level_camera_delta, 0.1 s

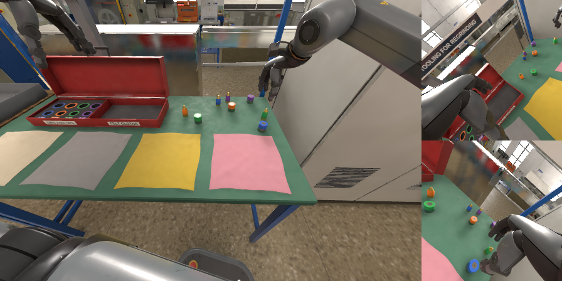R 199 236 469, 0 100 0, -9 0 100, 52, tips 17 14 124, 27 82 125, 6 83 124, -13 40 66. L -342 96 380, 0 100 0, -25 0 -97, 96, tips 17 13 122, 29 -106 123, 6 -107 125, -18 -107 121. Base. Head 14 46. Camera 417, 0 72 70, 100 0 0

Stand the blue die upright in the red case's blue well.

R519542500500493500507t500495500i500502500m500502501r500500502 L500500500 B500500500
